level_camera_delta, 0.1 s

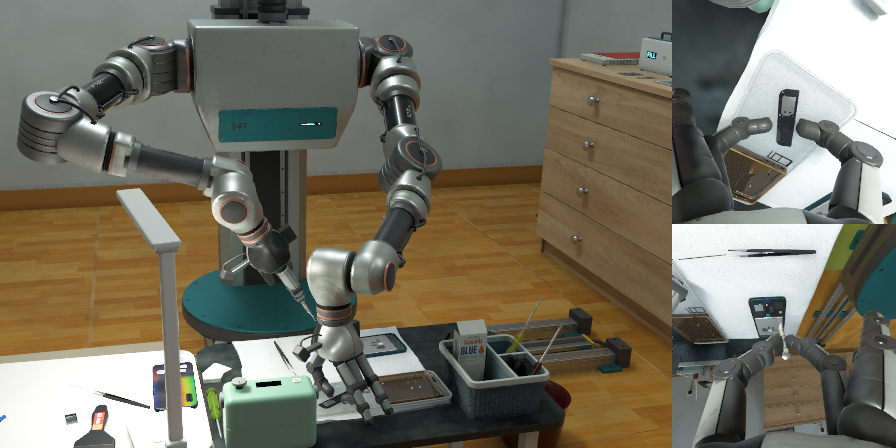R -63 614 1419, 45 85 27, -42 -6 90, 0, tips 0 -10 144, 23 87 141, 0 7 146, -23 87 141. L 18 740 1248, 6 100 -7, -69 9 72, 23, tips 0 22 129, 23 -96 135, 0 -19 131, -23 -97 134. Camera 748, 1 32 95, 100 -2 0

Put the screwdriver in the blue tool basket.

Rt500524486i500500500m500460470r500500500 L500499500500500500501t500501500i500494495m500500500r500496496
